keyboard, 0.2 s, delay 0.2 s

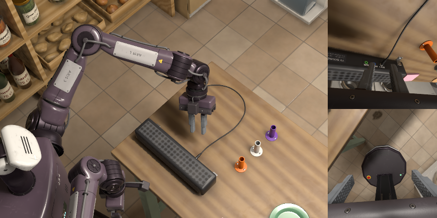R -234 1542 572, 0 100 0, 0 0 -100, 110. L 6 1602 844, 0 84 -55, 92 -22 -33, 28. Camera 1697, -6 86 50, 100 7 0

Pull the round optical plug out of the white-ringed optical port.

L> d1 f7 s8 k3 e7 l6
